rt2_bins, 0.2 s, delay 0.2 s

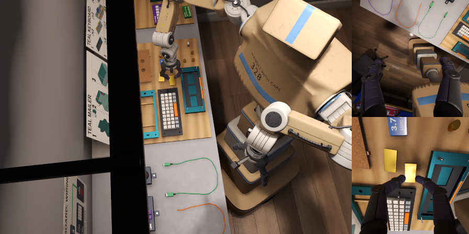R 251 -438 49, -1 0 -100, -90 43 1, 20, tips 0 -19 146, 0 18 147. L 353 207 472, 0 0 -100, 0 -100 0, 126, tips 0 75 146, 0 -74 147. Base. Camera 721 395 1633, -21 -37 -91, -83 56 -3

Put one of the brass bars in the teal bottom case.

0 128 129 124 128 128 128 186 128 128 128 128 128 128 128 128 128 128 128 128 0 128 128 128 128 128 128 128 128 128
